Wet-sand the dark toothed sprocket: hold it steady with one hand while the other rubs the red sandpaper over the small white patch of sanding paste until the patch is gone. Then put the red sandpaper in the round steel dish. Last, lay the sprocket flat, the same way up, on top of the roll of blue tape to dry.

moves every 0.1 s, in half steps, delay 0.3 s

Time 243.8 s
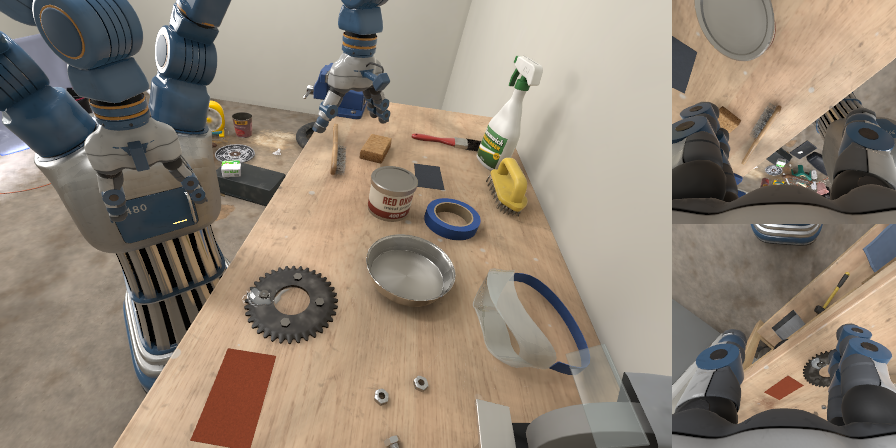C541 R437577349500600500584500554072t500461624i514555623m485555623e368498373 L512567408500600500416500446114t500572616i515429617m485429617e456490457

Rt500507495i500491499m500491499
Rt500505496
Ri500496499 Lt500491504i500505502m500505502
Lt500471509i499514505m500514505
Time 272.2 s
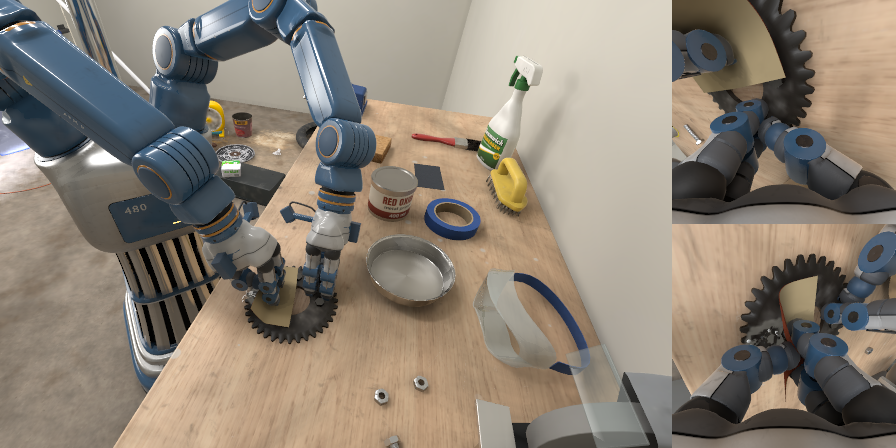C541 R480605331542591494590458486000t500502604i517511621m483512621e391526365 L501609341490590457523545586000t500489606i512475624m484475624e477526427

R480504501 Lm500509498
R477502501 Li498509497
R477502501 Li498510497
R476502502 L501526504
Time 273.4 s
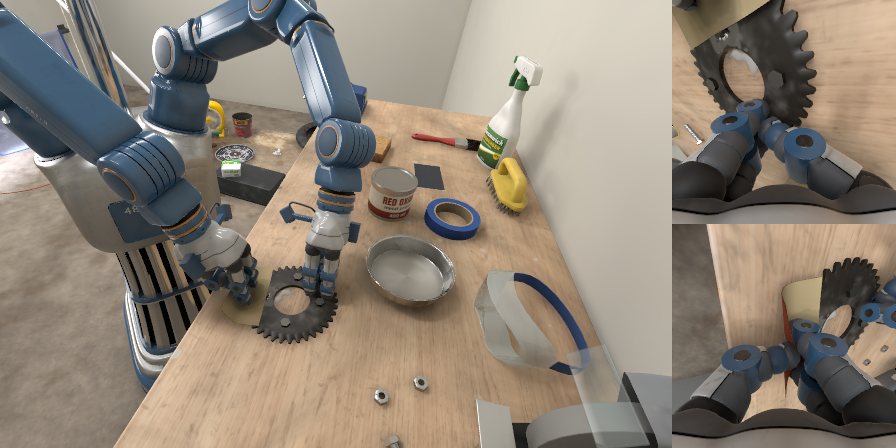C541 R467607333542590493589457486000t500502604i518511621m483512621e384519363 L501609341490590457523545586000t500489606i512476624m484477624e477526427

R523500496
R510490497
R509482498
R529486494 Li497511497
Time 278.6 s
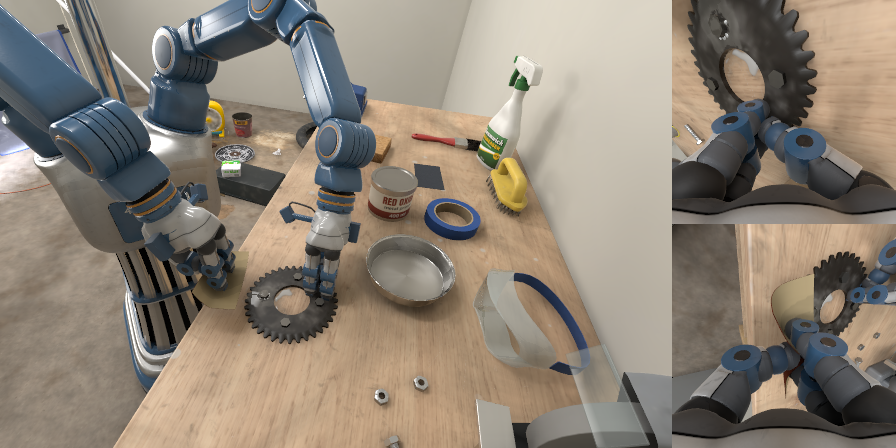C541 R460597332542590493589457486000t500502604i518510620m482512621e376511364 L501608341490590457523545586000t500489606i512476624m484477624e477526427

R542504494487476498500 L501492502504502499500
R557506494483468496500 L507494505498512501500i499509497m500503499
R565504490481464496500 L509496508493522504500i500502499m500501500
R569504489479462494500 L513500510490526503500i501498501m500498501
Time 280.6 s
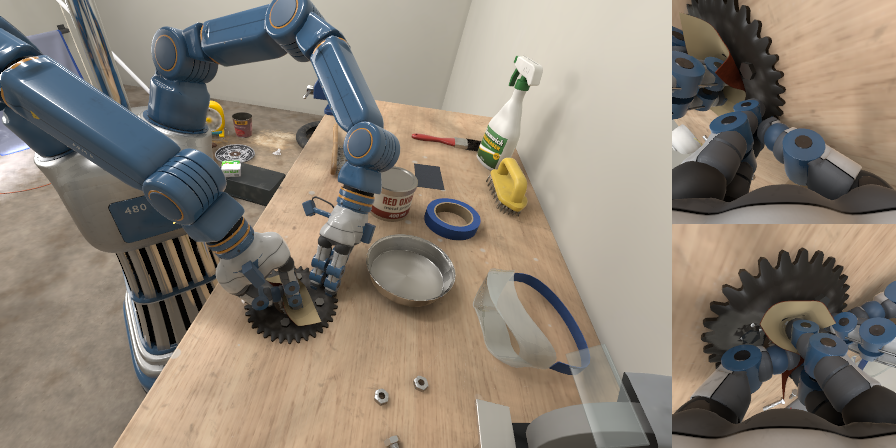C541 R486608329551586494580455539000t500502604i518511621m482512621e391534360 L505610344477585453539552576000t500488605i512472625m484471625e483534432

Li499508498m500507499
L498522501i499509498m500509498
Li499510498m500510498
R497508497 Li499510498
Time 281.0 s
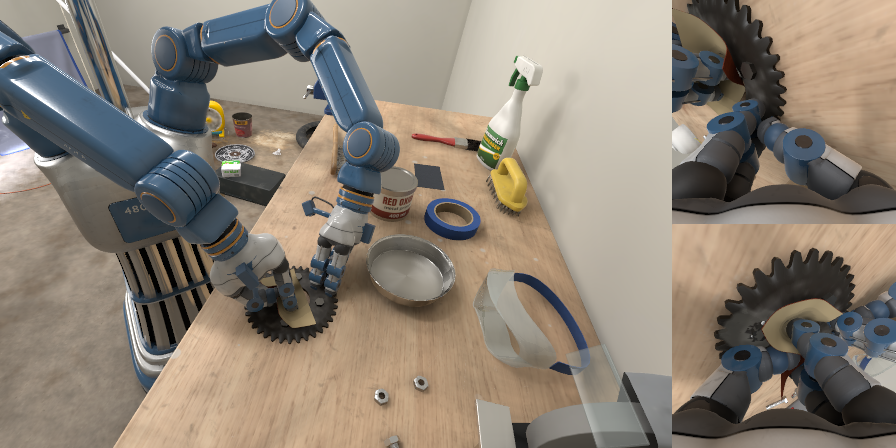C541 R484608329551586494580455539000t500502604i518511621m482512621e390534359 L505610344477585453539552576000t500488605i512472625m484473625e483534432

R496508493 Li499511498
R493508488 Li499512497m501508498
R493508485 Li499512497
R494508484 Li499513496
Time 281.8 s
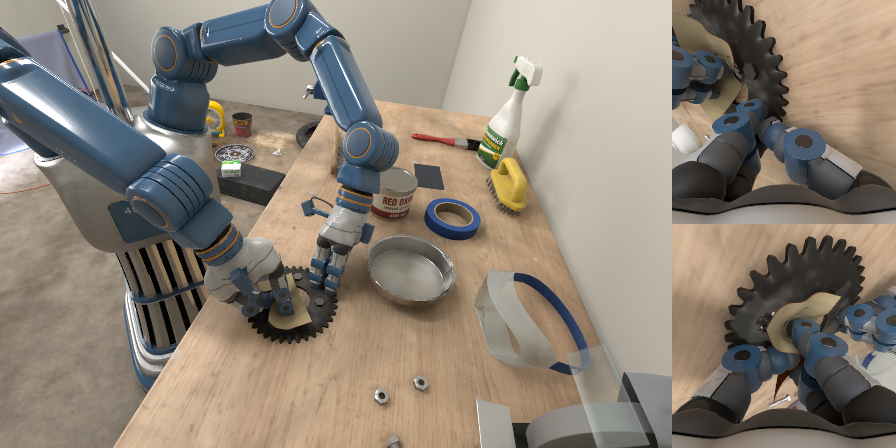C541 R483608326551586495580455539000t500502604i518511621m482512621e389534358 L505609344477585453539552576000t500489605i512475625m484475625e483534432

R516482507 Li500513496
R523492515
R520508514 Lm501508497
R515520511
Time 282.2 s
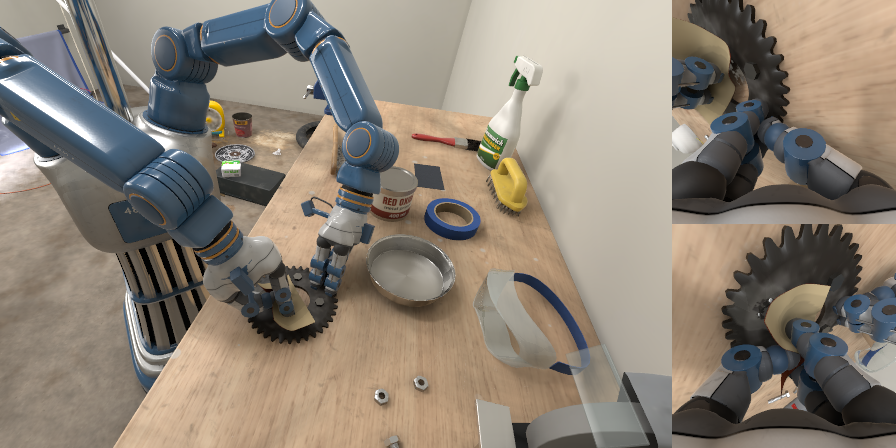C541 R484605325550586494581456539000t500502604i518510620m483512621e390535358 L505609343477585453539552576000t500489605i512475624m484476625e483534432

R505520506 Lm501507497
R498516504 Li499513496m501508497
R495510507 Lm501509497
R494510508
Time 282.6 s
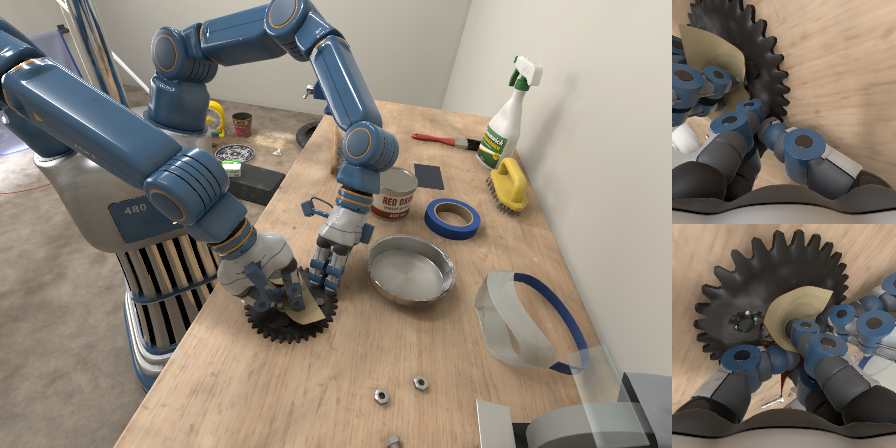C541 R487607328550586494581456539000t500502604i518510620m483511621e393536361 L505609343477585453539552576000t500489605i512475624m484476624e483534432

R491508505
R490508501 Li500514496m501510497
R489508493
R489508491
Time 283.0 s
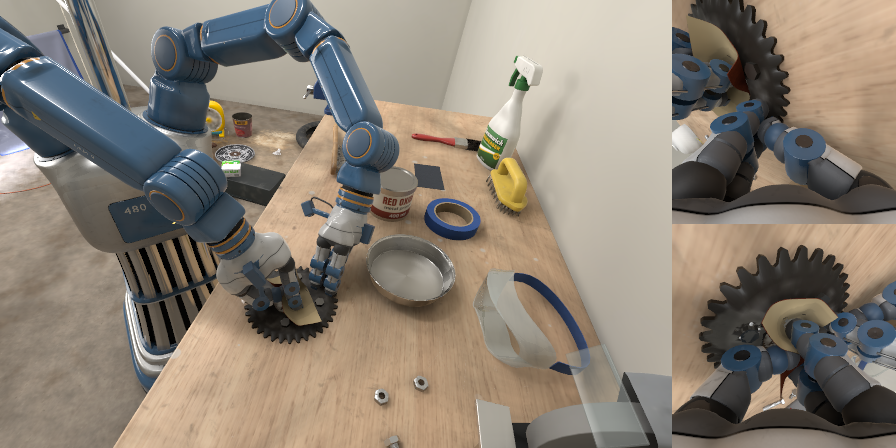C541 R486608329551586494580455539000t500502604i517511621m483511621e392535360 L505609343477585453539553576000t500489605i512475624m484475624e483534431

R491508489
R493508488 Li500513496
R493508485
R494508484
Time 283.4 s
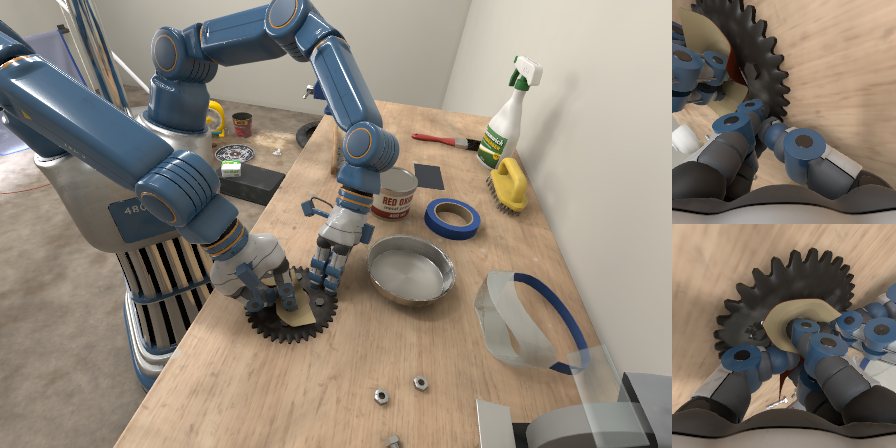C541 R484608328551586494580455539000t500502604i518511621m483511621e390534359 L505609343477585453539553576000t500489605i512476624m484475624e483534431

R497508484
R500506484 Lm501510497
R502492490
R499478493500502503500 Lm502511497
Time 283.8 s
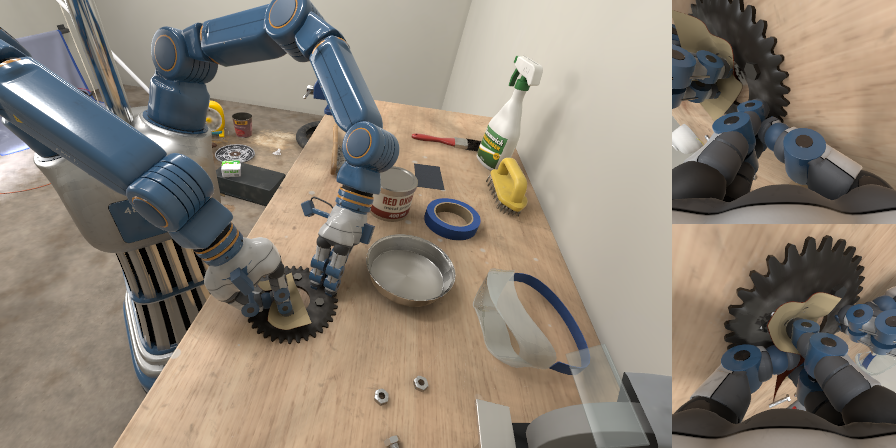C541 R483608326551586495580455539000t500502604i518511621m483511621e389534358 L505609343477585453539553576000t500489605i512476624m484475624e483534431

R487472498504508502500
R473472502507514502500 Lm501511497
R453478500511522504500 Li499512496
R438484500514528504500
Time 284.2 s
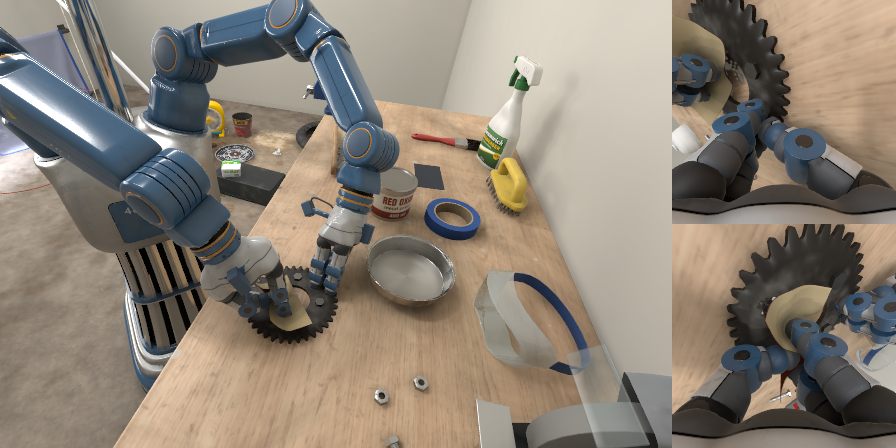C541 R482605324550587494581456538000t500502604i518510620m483511621e389534358 L505609343477585453539553576000t500489605i512476624m485476624e483534431

R432486500517532504500
R432486500517532504500 Li499512495m501510498
R432488500517532504500
R438488500515530503500 Li499513495
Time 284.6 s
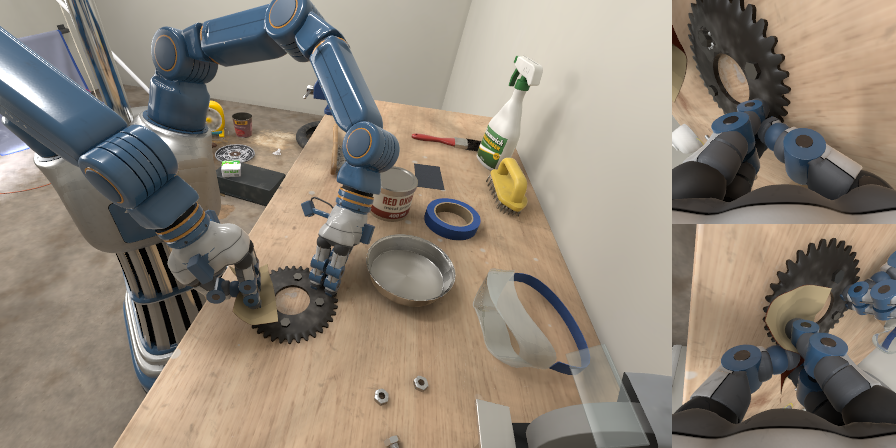C541 R470600325547588493587455518000t500502604i518510620m482511621e382523359 L505609343477585453539553576000t500489605i512476624m485476624e483534431

R452492499513522502500 Lm501512497
R467494499508514504500 Li499512496m501513496
R486498499505508503500 Lm501508497
Lm501513496
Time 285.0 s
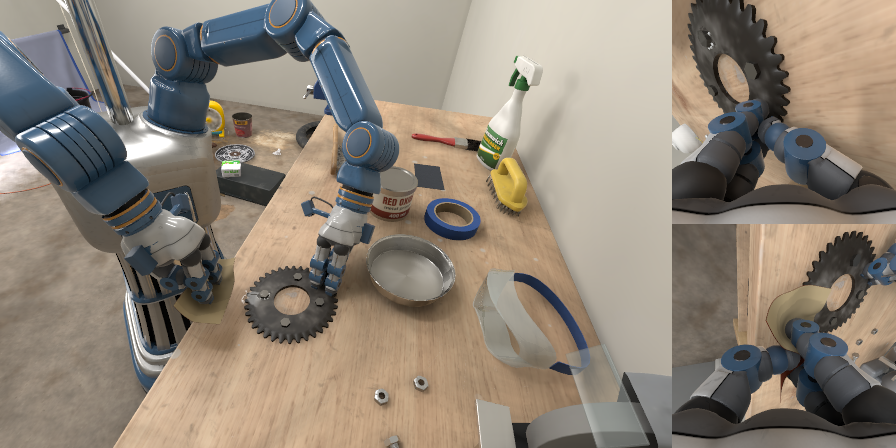C541 R456597325544590493589456492000t500502604i518510620m482510621e372513360 L505609343477585453539553576000t500489606i512476624m484477624e483534432

Lm501508497
Lm501509497
R507502499498496501500 Lm501510496
R524504501494488500500 Lm501508497
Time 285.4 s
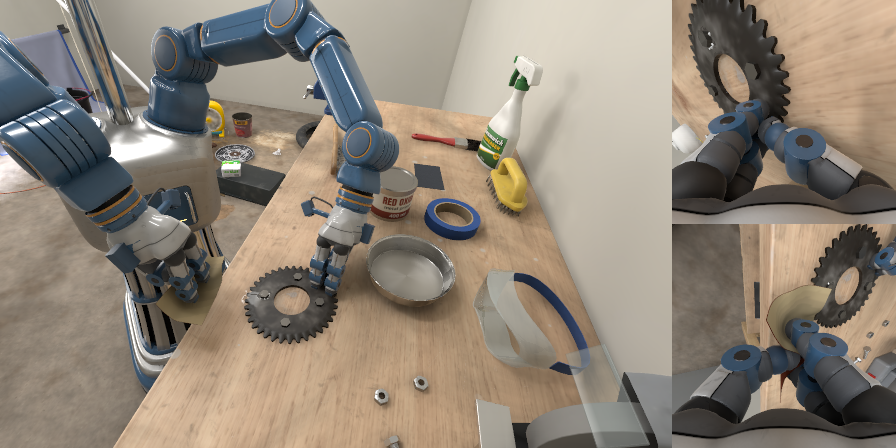C541 R452596325542590494589457486000t500502604i518510620m482510620e370510360 L505609343477585453539553575000t500489605i512476624m484477624e483534432

R544506502492480496500
R561506504488472495500 Li500512497m501507498
R572508505485466494500 Lm501508497
R578510505483464496500 Li500513496m501509497
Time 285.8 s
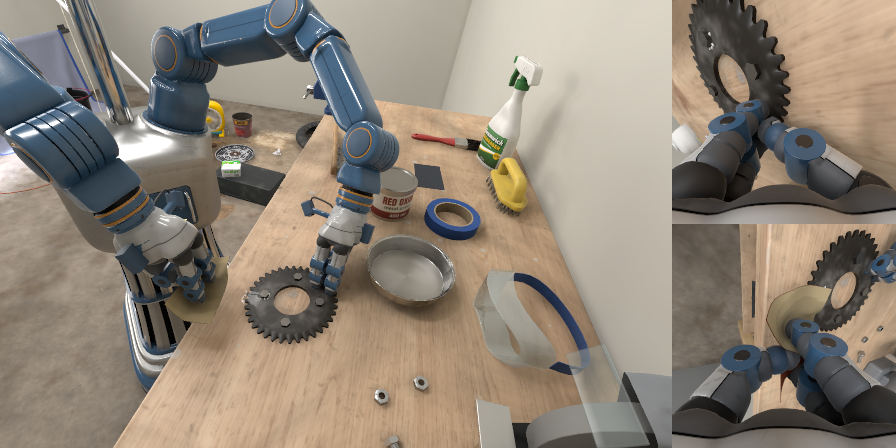C541 R455596325542590494590457490000t500502604i518510620m482510620e371511360 L505609343477585453539553575000t500489605i512476624m484477624e483534432

R578510505485464494500 Li500514496
R576508504485464494500
R571510503485466494500 Lm500510497
R556514505489476496500 Li500512496
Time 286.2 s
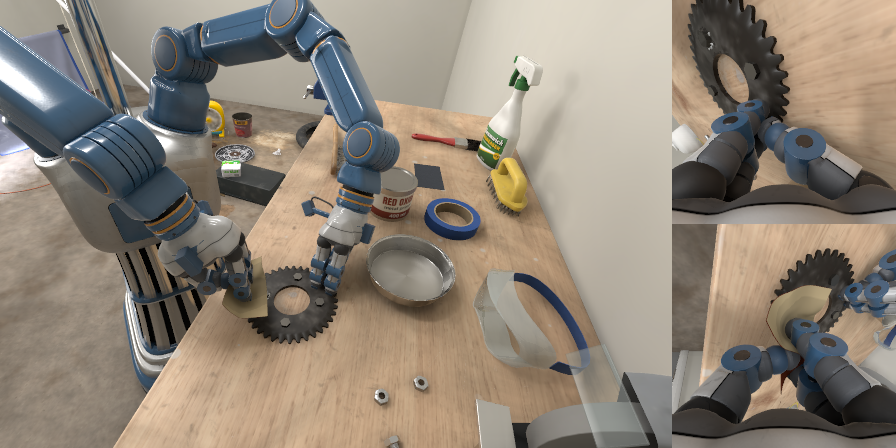C541 R471598327548588496586454521000t500502604i518510620m482510620e379520359 L505609344476585453539553576000t500489605i512476624m485476624e483534432

R538520505493486498500
R524524503
R515526503 Lm500510497
R513526502
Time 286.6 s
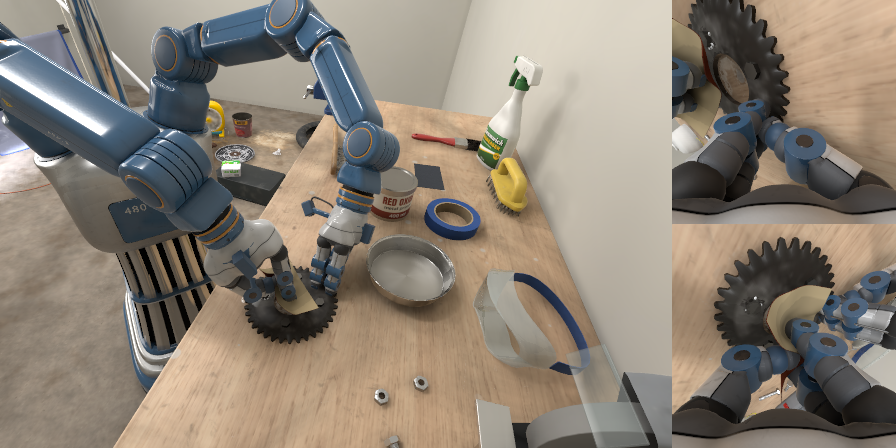C541 R484600328551586498579455542000t500502604i518510620m482510620e389532359 L505609343476585453539553576000t500489606i512477624m485476624e483534432

R511524504 Lm500511497
R507520502
R503516500 Lm500510498
R496512498 Lm500509498
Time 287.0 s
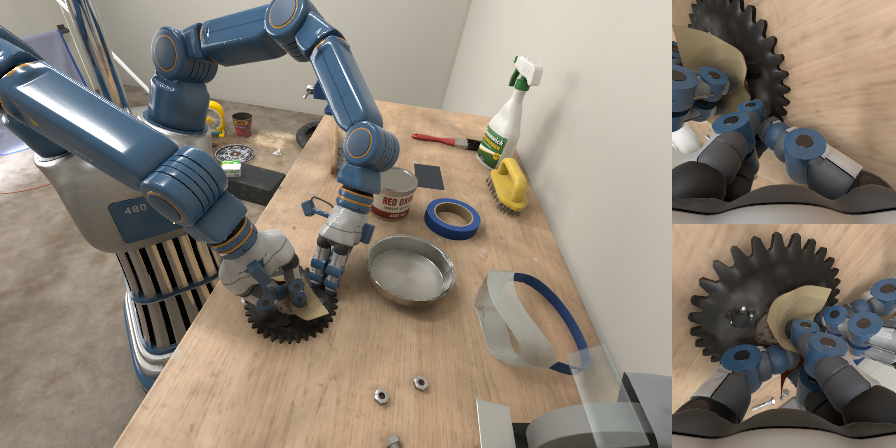C541 R488605328551586498577455545000t500502604i518510620m482510620e392538359 L505609343477585453539553576000t500489606i512477624m485476624e483534432

R492508499
R490508498 Lm500508498
R487508498
R487508498 Lm500507498
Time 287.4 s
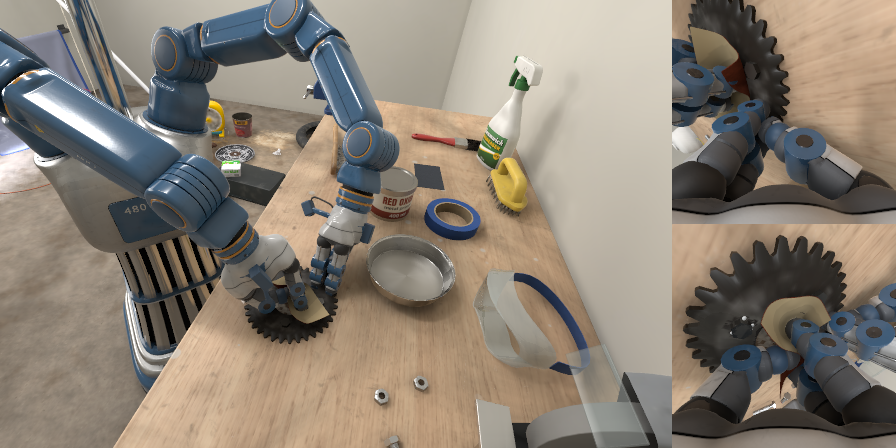C541 R488608329552586498577454544000t500502604i518510620m482510620e393539359 L505609344477585453539553576000t500489606i512477624m484477624e483534432

R489506496 Li500511496
R495494497 Lm500506498
R498484494498502501500
R495486494500514503500
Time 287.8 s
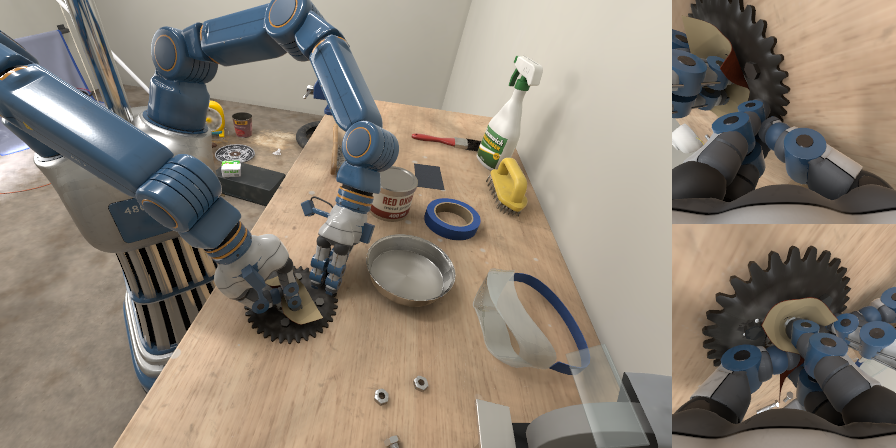C541 R486608329552585498577454544000t500502604i518511621m482510620e390537358 L505609344477585453539552576000t500489606i512477624m484478624e483534432

R489494493501528504500 Lm500505498
R484500490500540506500 Li500512496m500505498
R481504490497542505500 Lm500504498
R488502492498526504500 Lm500504498
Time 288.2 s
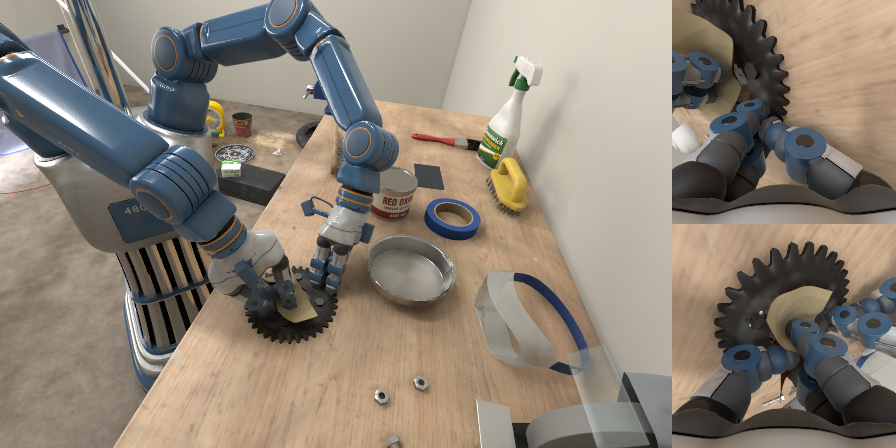C541 R484605328550586494581455538000t500502604i518510620m482510620e390534359 L505609344477585453539552576000t500489606i512476624m484478624e483534432

Lm499503498
R502502496500502500500 Lm499503498
Lt500500499m499502498
Lm499502497
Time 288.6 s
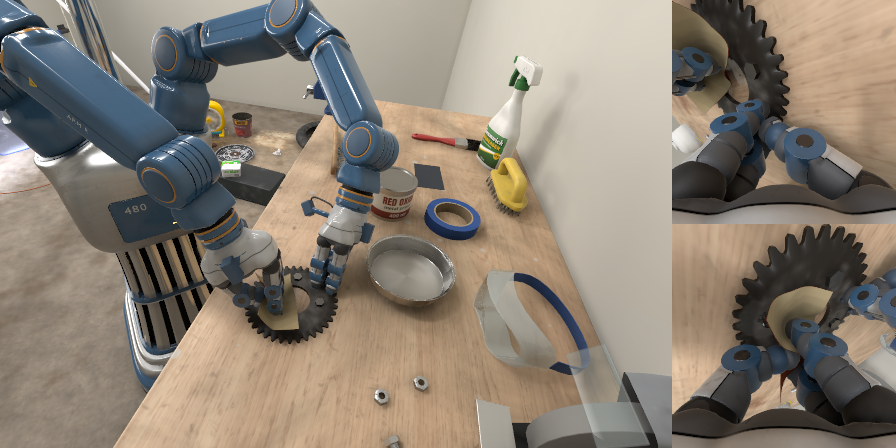C541 R480605326545588482589458519000t500502604i518510620m482510620e392526365 L505609344477585453539553576000t500489606i512476624m484478624e483534432

R502502499 Li500513496
R497502497501510502500
R493504495500516503500 Lt500500501m500500498
R496508498 Lt500499500
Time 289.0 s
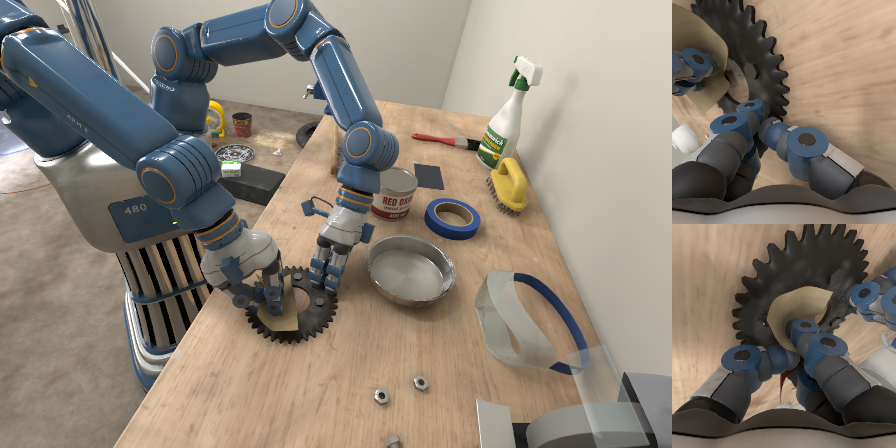C541 R480606326545587482589458518000t500502604i518510620m482510620e392526365 L505609344477585453539553576000t500489605i512476624m484477624e483534432

R497512500500504500500 Lt500500501i501513496m500506498
R496510501 Lt500499499
R494508505 Lm500507499
R495508510
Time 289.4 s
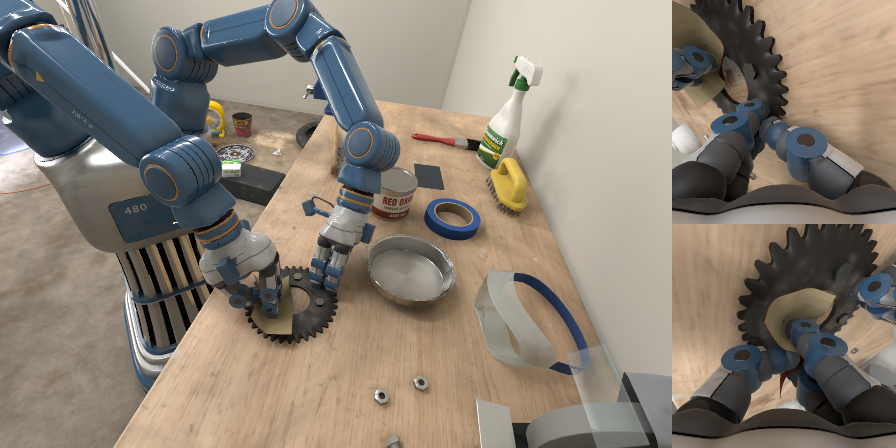C541 R479606326543588479590459512000t500502604i518510620m482510620e393525367 L505609344476585453539553576000t500490606i512476624m484475622e483534432

R499508511 Lm500507500
R500508513i500494497
R499506514
R494506515 Lm500504499
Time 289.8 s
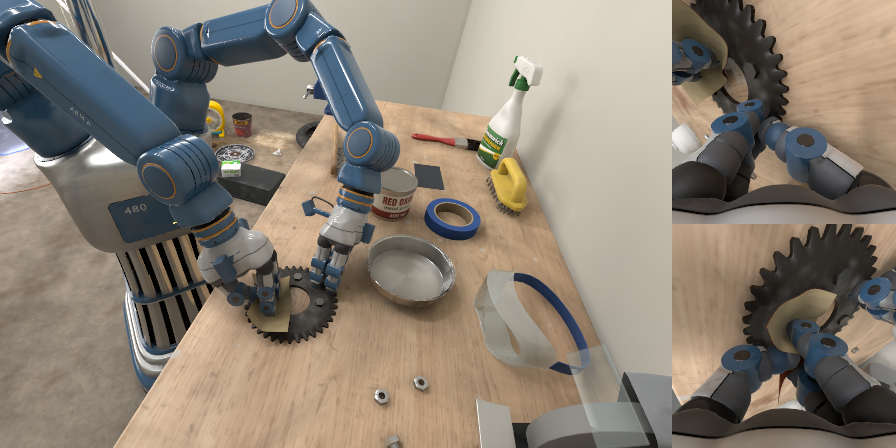C541 R478606327544587478590458511000t500502604i518511621m482510620e393523368 L505609344477585453539553576000t500489605i512476624m484476622e483534432

R493506514 Lm499506499
R492506512 Li499512496
R490506513
R488508510
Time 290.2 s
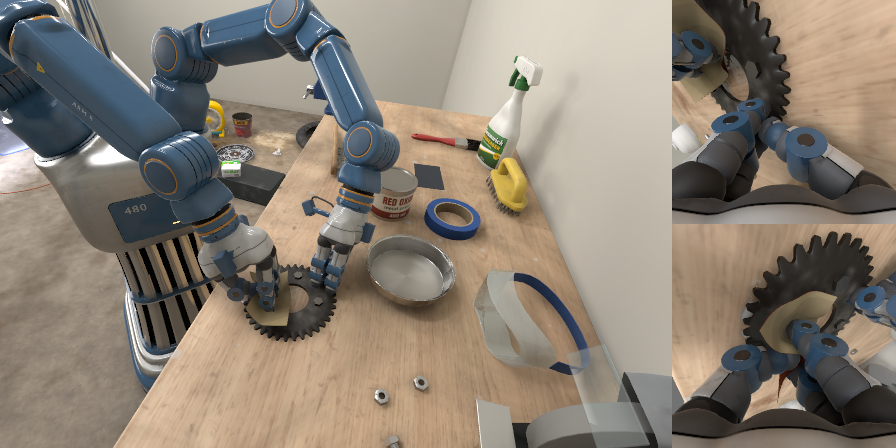C541 R478606329543587478590458511000t500502604i517511621m482510620e393522369 L505609344477585453539553576000t500489606i513477624m485477624e483534432

R485508507 Li498511497
R484506503
R484506500 Lm498505499
R485508497501498504500 Li497510497
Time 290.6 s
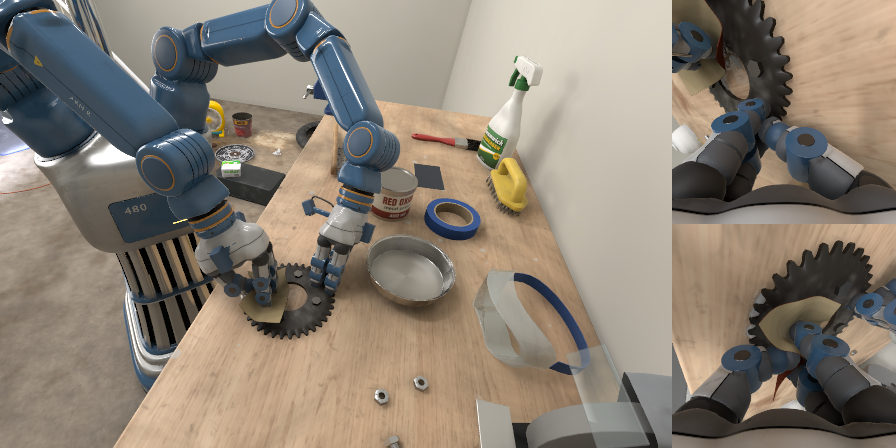C541 R476606331544587478590458511000t500502604i515515622m482510620e392520370 L505609344476585453539553576000t500489606i514477624m485477624e483534432

R483504496 Li497509497
R483492499 Lm498504499
R480478498503500503500 Lm498504499
R466470494510504502500 Li497507497
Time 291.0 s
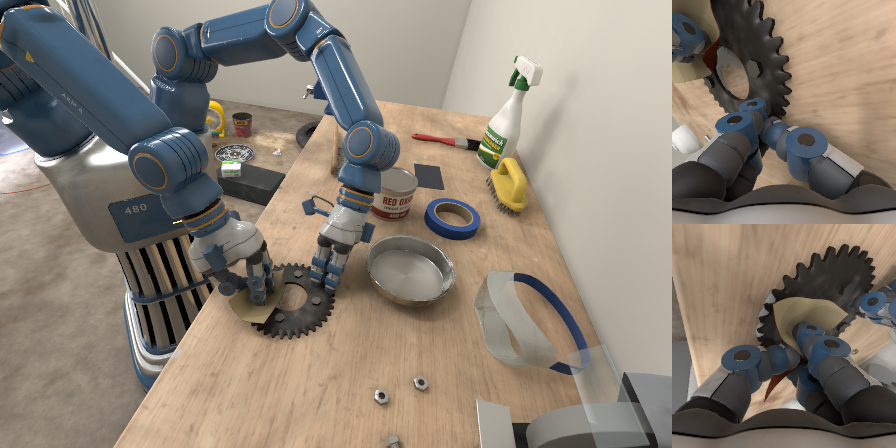C541 R474606331544587478590458511000t500502604i514517623m482510620e390518370 L505609344476585453539552576000t500490606i513478624m485477624e483534432

R453472485517510499500 Li497509497m497504499
R439478478524516498500 Li497509497
R435480476527518498500
R446486480523514499500
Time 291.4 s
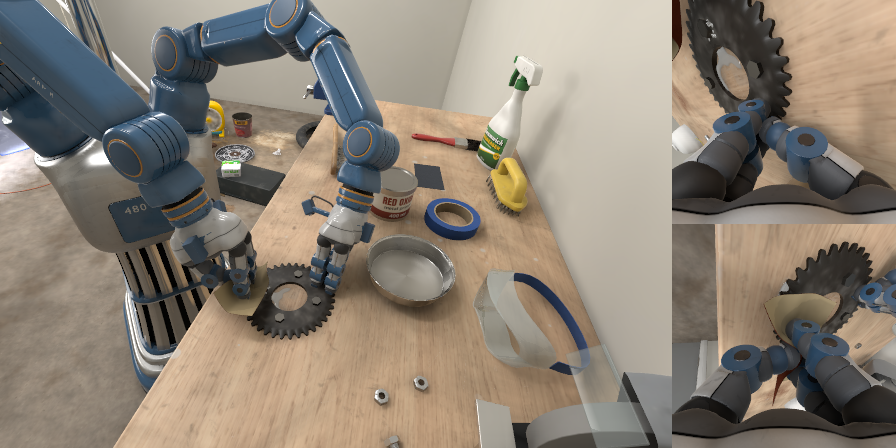C541 R467601330542589481591458507000t500502604i518510620m482510620e385514368 L505609344476585453539552576000t500489606i513477624m485477624e483534432

R463492484516510500500 Lm498504498
R484496490508504501500
Li497509497
hold
